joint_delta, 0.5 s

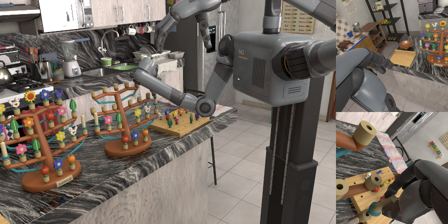R joints 18 3 37 102 -57 -113 64, 337 -552 255, -15 -3 -99, -53 -84 11, 2, tips 17 32 124, 25 59 126, 6 44 67, -13 41 59. L joints 78 100 -40 106 119 -73 27, 531 278 641, -3 -34 -94, -96 26 -7, 96, tips 17 13 122, 29 -106 123, 6 -107 125, -18 -107 121. Torso joints 885. Base. Camera 836 969 743, -33 -88 -35, -93 36 -3

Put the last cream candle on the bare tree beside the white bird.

R497497502491503509509498t502508498i499492498m500500500r500500500 L502495499499496498504500 B500500500
